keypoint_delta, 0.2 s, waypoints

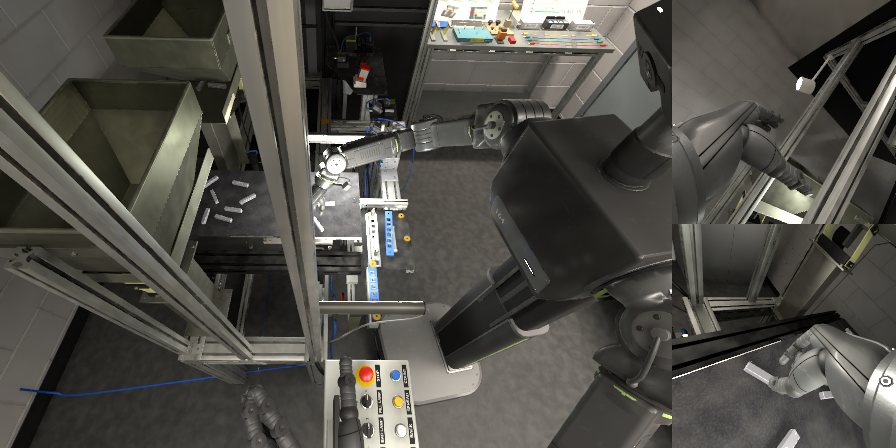R -46 843 600, 10 99 -13, -85 1 -53, 12, tips 12 22 105, 12 57 105, 5 37 62, -8 34 56, -18 33 50. L -22 336 39, -31 -13 94, 84 43 33, 81, tips 13 10 103, 18 -89 104, 3 -89 105, -11 -90 102, -24 -88 86. Base. Camera 1793, 2 83 56, 100 -2 0

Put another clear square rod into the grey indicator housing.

R519491469469502539477502543t500500500i500500500m500499500r500500500l500500500 L500500500500500500500500499 B500500500
